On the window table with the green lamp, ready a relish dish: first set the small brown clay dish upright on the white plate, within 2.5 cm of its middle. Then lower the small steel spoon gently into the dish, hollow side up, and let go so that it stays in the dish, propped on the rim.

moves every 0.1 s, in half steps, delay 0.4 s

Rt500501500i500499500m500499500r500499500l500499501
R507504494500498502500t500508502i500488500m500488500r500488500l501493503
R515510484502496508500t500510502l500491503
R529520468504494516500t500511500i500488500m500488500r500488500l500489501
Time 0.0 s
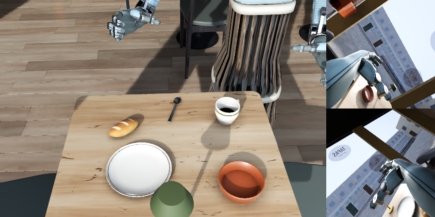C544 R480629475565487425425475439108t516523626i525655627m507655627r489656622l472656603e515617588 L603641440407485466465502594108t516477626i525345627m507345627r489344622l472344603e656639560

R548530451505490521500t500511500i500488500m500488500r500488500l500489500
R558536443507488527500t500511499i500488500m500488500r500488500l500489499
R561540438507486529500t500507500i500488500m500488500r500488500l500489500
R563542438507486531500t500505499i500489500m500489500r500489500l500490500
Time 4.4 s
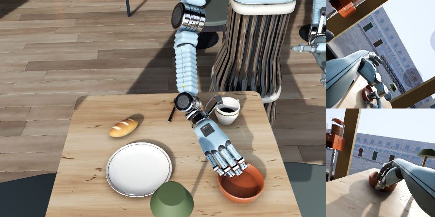C544 R550702395552581473515460410018t516572628i525606628m506606627r489607623l473610606e519638499 L603641440407485466465502594108t516477626i525345627m507345627r489344622l472344603e656639560

Rm500495500r500495500
Rm500495500r500495500
R500498500t500511497i500497499m500499500
R494484501498504500500t501520494i499492498m500499499
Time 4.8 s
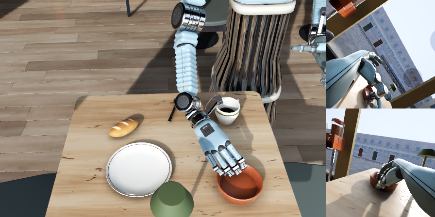C544 R550702395552581473515460410012t516572628i525603628m506600627r489601623l473611606e519638499 L603641440407485466465502594108t516477626i525345627m507345627r489344622l472344603e656639560

R484468504498508500500t502526490i498488497m500497498r500499500l500499500
R465448506500518500500t502522490i498488496m500494497r500496498
R443436512500526500500
R426444518500532500500t501517492i499487496
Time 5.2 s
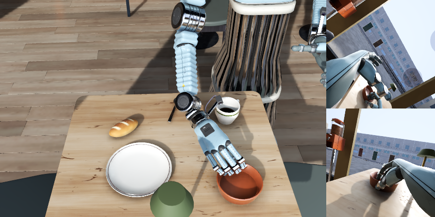C544 R550702395552581472515459410007t516575627i525602627m506596627r489595623l473611606e519638499 L603641440407485466465502594108t516477626i525345627m507345627r489344622l472344603e656639560

R416462518498536499500m499493497
R410482518498536499500
R407494516498536500500
R405498517498536500500
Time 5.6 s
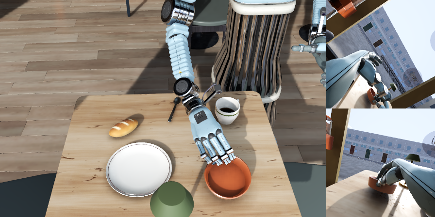C544 R542692396548581466504460408000t517583625i524601627m507597627r489596623l473611606e511639511 L603641440407485466465502594108t516477626i525345627m507345627r489344622l472344603e656639560

R406500519498536500500
R406500519498536500500
R407502516498536500500
R413512515498536500500t500515493
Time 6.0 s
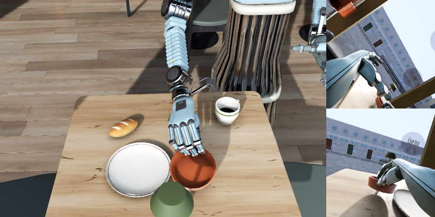C544 R522687400537581455479460411000t517583625i524601627m506597627r489596623l473611606e510641524 L603641440407485466466502594108t516477626i525345627m507345627r489344622l472344603e656639560

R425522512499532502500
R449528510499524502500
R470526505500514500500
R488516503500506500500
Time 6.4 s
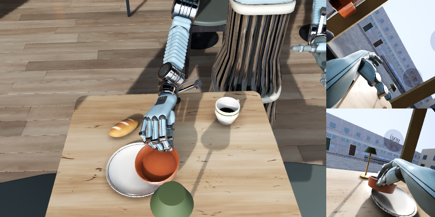C544 R500687403524581446455460420000t517583625i524601627m506597627r489595623l473611606e518644528 L603641440407485466465502594108t516477626i525345627m507345627r489344622l472344603e656639560

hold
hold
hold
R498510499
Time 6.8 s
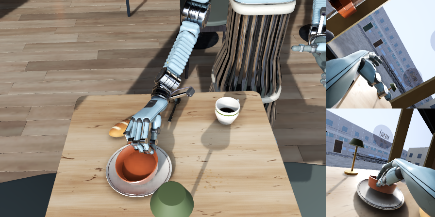C544 R487693405513581443442460430000t517582625i524601627m506597627r489595623l473611606e528646523 L603641440407485466465502594108t516477626i525345627m507345627r489344622l472344603e656639560

R494522499t499515494l499498500
R493528498e517498469
R494530499e515496468
R498524499t500518492i499490496r500496498e507496476
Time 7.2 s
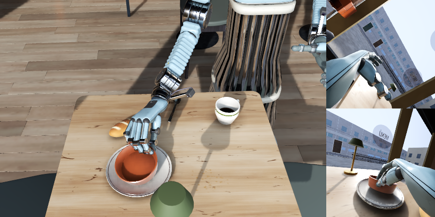C544 R487694406513581442441459430000t517582625i524601627m506597627r489595623l473611606e529646522 L603641440407485466465502594108t516477626i525345627m507345627r489344622l472344603e656639560

R498516500e503498485
R498510500e501500494
R499510502502502500500e500500498
Re500500498
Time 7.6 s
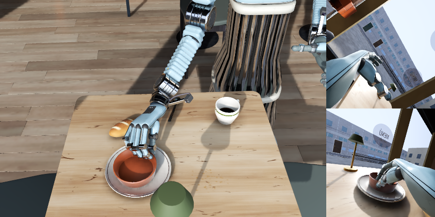C544 R485699405513580442442459430000t516580626i524599627m506596627r489595622l474611606e532645516 L603641440407485466465502594108t516477626i525345627m507345627r489344622l472344603e656639560

R500508502
R500508502
hold
Rt500516493l498498500
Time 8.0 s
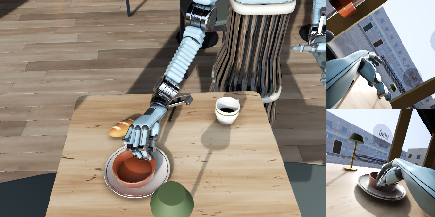C544 R485700405512580442442458430000t516582625i525600626m506596627r489596622l474611606e532645514 L603641440407485466465502594108t516477626i525345627m507345627r489344622l472344603e656639560

hold
hold
hold
hold
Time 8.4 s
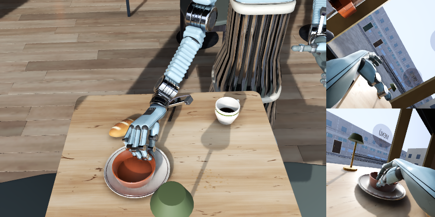C544 R485700405512580442442458430000t516582625i525600626m506596627r489596622l474611606e532645514 L603641440407485466465502594108t516477626i525345627m507345627r489344622l472344603e656639560

R500500500500500500500
hold
hold
R500500500
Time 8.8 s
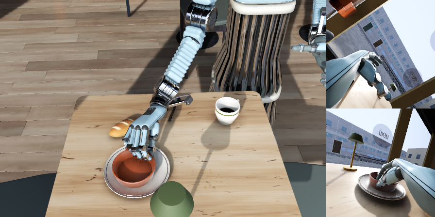C544 R485700405512580442442458430000t516581625i524600626m506596627r489595622l473610606e532645514 L603641440407485466465502594108t516477626i525345627m507345627r489344622l472344603e656639560

R500498500500500500500
hold
hold
hold
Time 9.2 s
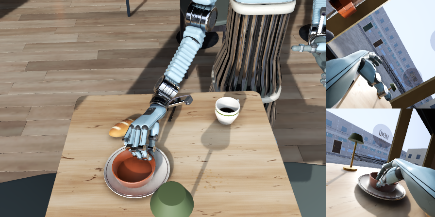C544 R485700405512580442442458430000t516581626i524600626m506596627r489595622l473610606e532645515 L603641440407485466465502594108t516477626i525345627m507345627r489344622l472344603e656639560

R500500500t499511496i499492498m500495498r500497499l499498500
Rt500503499i500498500m500499500r500499500l500499500
Rt500499500i500501500m500501500r500501500l500502500
Rt500498500i500504500m500504500r500504500l500504500
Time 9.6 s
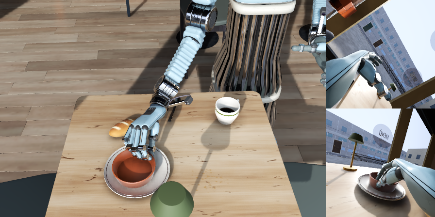C544 R485700405512580442442458430000t516581626i524600626m506596627r489595622l473610606e532645515 L603641440407485466465502594108t516477626i525345627m507345627r489344622l472344603e656639560

Rt500495501i500506500m500507500r500505500l499505500
Rt500491502i500510501m500510500r500513500l499507500
Rt500491502i500505501r500510500l499502500
Rt500495501i500502501l500497500
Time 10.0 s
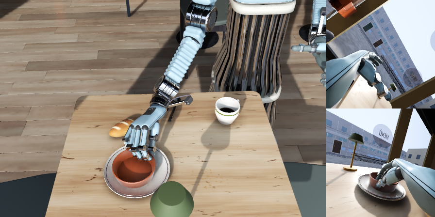C544 R485700405512580442442458430003t517579626i524601627m506597627r489596622l474611606e532645515 L603641440407485466465502594108t516477626i525345627m507345627r489344622l472344603e656639560

Rl500494500
hold
R500498502
R504488507501500498500
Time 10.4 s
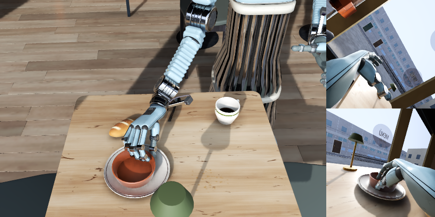C544 R485700405512580442442458430020t516571628i524609627m506607627r489608622l473617606e532645515 L603641440407485466465502594108t516477626i525345627m507345627r489344622l472344603e656639560

R507472513
R511446518t500499500
R515430521
R517440519
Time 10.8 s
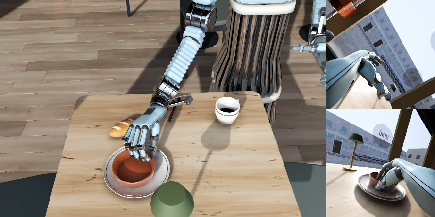C544 R485700405512580442442458430022t516570628i524608628m506608627r489609622l473612606e532645515 L603641440407485466465502594108t516477626i525345627m507345627r489344622l472344603e656639560

R513460511
R505480503
R502494500
hold
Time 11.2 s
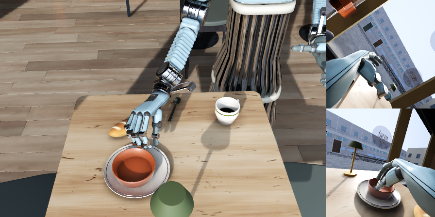C544 R488688409512581442441459430022t516570628i524608628m506608627r489609622l473611606e528646528 L603641440407485466466502594108t516477626i525345627m507345627r489344622l472344603e656639560

hold
hold
hold
hold
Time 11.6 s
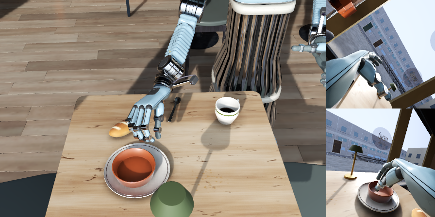C544 R489684410513581442441459430022t516569628i524608628m506608627r489609622l473611606e525645532 L603641440407485466465502594108t516477626i525345627m507345627r489344622l472344603e656639560

hold
hold
hold
hold
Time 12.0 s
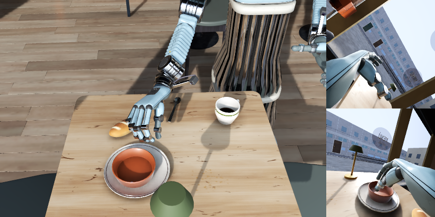C544 R489684410513581442441459430022t516569628i524608628m506608627r489609622l473611606e525646532 L603641440407485466465502594108t516477626i525345627m507345627r489344622l472344603e656639560

hold
hold
hold
hold
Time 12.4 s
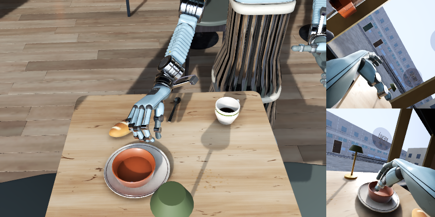C544 R489684410513581442441459430022t516569628i524608628m506608627r489609622l473611606e525646532 L603641440407485466465502594108t516477626i525345627m507345627r489344622l472344603e656639560

hold
hold
hold
hold
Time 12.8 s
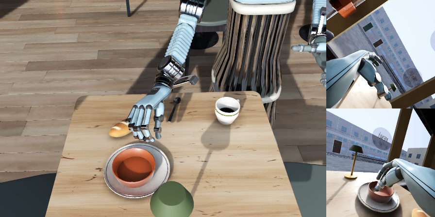C544 R489684410513581442441459430022t516569628i524608628m506608627r489609622l473611606e525646532 L603641440407485466465502594108t516477626i525345627m507345627r489344622l472344603e656639560

hold
hold
hold
hold
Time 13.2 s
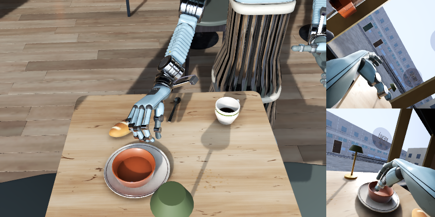C544 R489684410513581442441459430022t516569628i524608628m506608627r489609622l473611606e525646532 L603641440407485466465502594108t516477626i525345627m507345627r489344622l472344603e656639560

hold
hold
hold
hold
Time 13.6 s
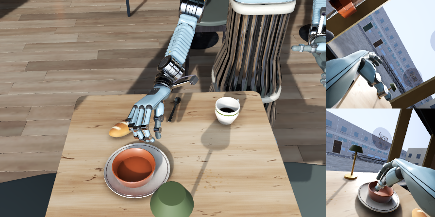C544 R489684410513581442441459430022t516569628i524608628m506608627r489609622l473611606e525646532 L603641440407485466465502594108t516477626i525345627m507345627r489344622l472344603e656639560

hold
hold
hold
hold
